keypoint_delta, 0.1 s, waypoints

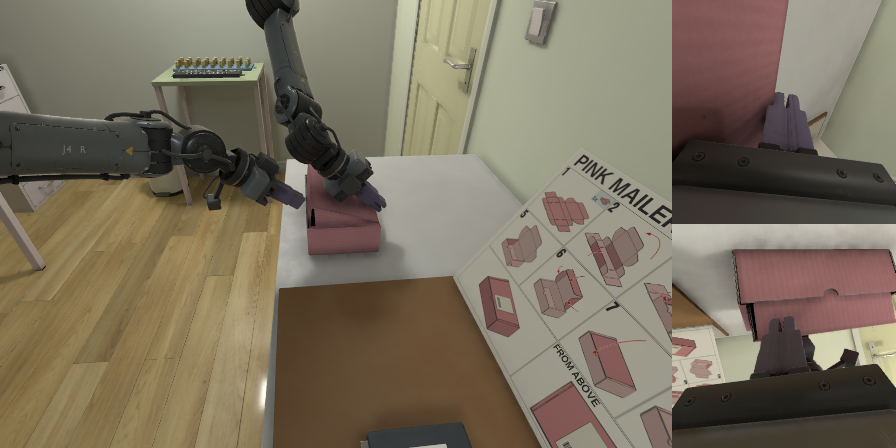R -80 380 614, 69 66 31, -39 -2 92, 3. L 95 418 662, 71 70 5, 70 -71 5, 3. Base. Camera 495, 0 58 81, 100 0 0

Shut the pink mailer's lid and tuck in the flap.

R499498488510487505503489512 L497502501504495499498502499 B500500500
